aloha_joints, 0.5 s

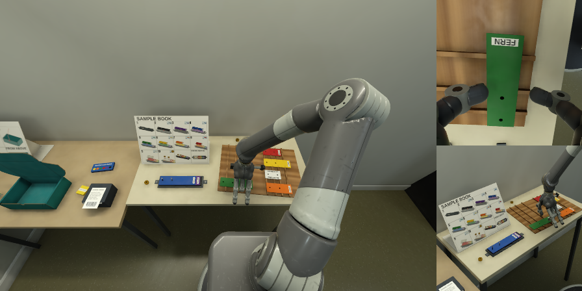R joints 32 47 41 125 126 -38 73, 478 37 62, -1 0 -100, -100 9 1, 53, tips 0 -39 163, 30 122 159, 0 37 164, -30 125 157. Torso joints 885. Base. Camera 18 157 900, 65 0 -76, 1 -100 0
[0.557, 0.826, 0.719, 2.187, 2.200, -0.661, 1.278, 0.35, 0.000, -0.039, 0.163, 0.030, 0.122, 0.159, 0.000, 0.037, 0.164, -0.030, 0.125, 0.157, 0.885, 0.000, 0.000, 0.000]

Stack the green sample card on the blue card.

[0.520, 0.904, 0.666, 2.136, 2.122, -0.640, 1.329, 0.35, 0.000, -0.039, 0.163, 0.030, 0.125, 0.156, 0.000, 0.036, 0.164, -0.030, 0.125, 0.157, 0.885, 0.000, 0.000, 0.000]
